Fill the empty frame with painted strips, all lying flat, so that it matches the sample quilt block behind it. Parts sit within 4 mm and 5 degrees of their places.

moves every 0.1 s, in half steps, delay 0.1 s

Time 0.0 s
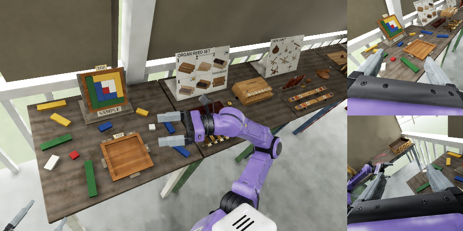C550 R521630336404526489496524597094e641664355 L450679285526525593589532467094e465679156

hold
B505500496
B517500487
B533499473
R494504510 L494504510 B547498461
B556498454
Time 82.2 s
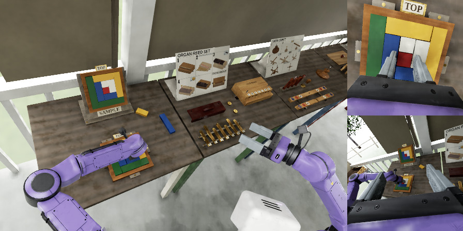C550 R596630345425526561566524571094e694664273 L498740367484594530588500547040e443671298

L501430497500500500540
L500404491500500500540
L500384482500500500518
L500374475
L500382470
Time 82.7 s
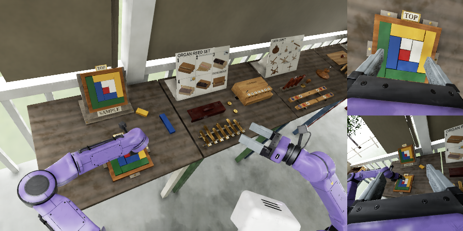C550 R596630346425526561566524571094e694664273 L498726366484594530588500547094e442666296

L500398470
L500424475
L501448481
L501470488
hold
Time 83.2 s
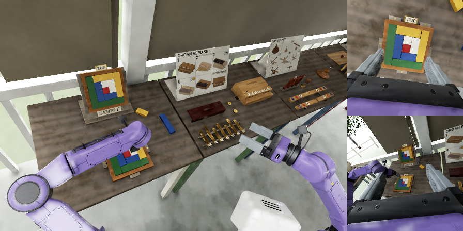C550 R596630345425526561566524571094e694664273 L498706361484594530588500547094e441659291

hold
hold
hold
hold
hold
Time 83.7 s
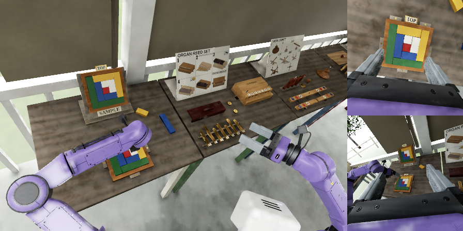C550 R596630345425526561566524571094e694664273 L498705360484594530588500547094e442658291

hold
hold
hold
hold
hold
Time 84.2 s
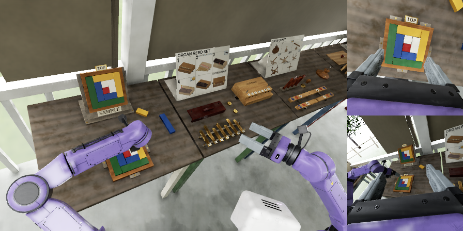C550 R596630345425526561566524571094e694664273 L498705360484594530588500547094e442658291

done
